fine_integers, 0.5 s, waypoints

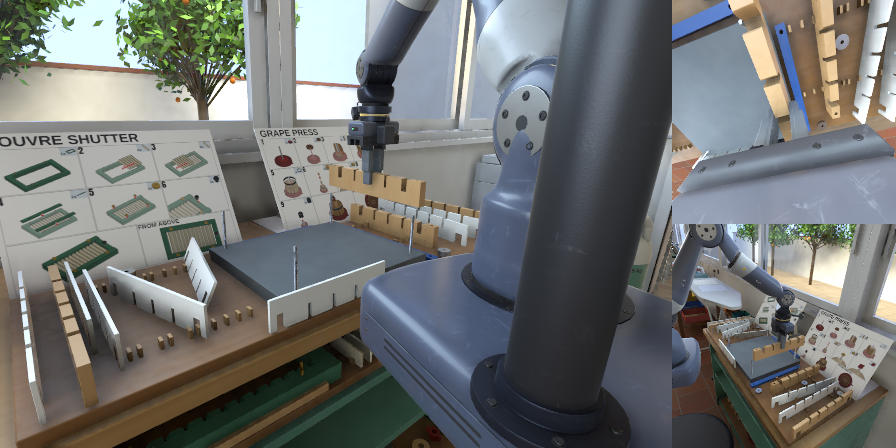R 529 -58 173, 0 -1 -100, 27 -96 0, 18. Base. Camera -182 360 317, 87 -40 -29, -42 -91 2
52877,-5779,17332,31076,4247,-14,1770,0,0,0

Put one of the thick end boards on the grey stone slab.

51288,-3958,16443,31105,4255,-29,0,11,11,0
